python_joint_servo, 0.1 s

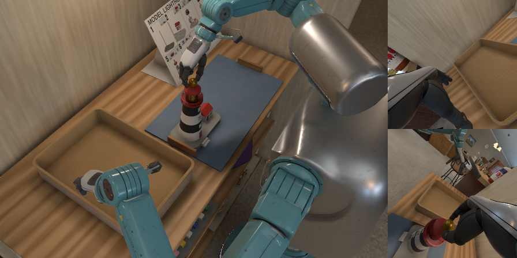R joints 121 31 -94 98 115 -58 -10, 480 -24 277, -2 -1 -100, 26 97 -1, 17, tips 14 26 124, 16 70 125, 6 44 70. L joints 11 82 24 121 78 -83 28, 443 422 247, 0 0 -100, -100 0 0, 96, tips 15 12 123, 21 -106 124, 4 -106 125. Torso joints 252. Base. Camera 85 647 975, 32 -56 -77, -84 -53 4
right.servo_j([2.109, 0.542, -1.648, 1.711, 2.010, -1.015, -0.166])
right.gripper.move(0.017)
right.move_thumb(0.014, 0.026, 0.124)
right.move_index(0.016, 0.070, 0.125)
right.move_middle(0.006, 0.044, 0.070)
left.servo_j([0.190, 1.430, 0.420, 2.113, 1.361, -1.447, 0.484])
left.gripper.move(0.096)
left.move_thumb(0.015, 0.012, 0.123)
left.move_index(0.021, -0.106, 0.124)
left.move_middle(0.004, -0.106, 0.125)
torso.move(0.252)
base.move(0.000, 0.000, 0.000)

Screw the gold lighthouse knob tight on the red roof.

right.gripper.move(0.010)
right.move_thumb(-0.002, 0.032, 0.124)
right.move_index(0.030, 0.064, 0.125)
right.move_middle(0.006, 0.044, 0.069)
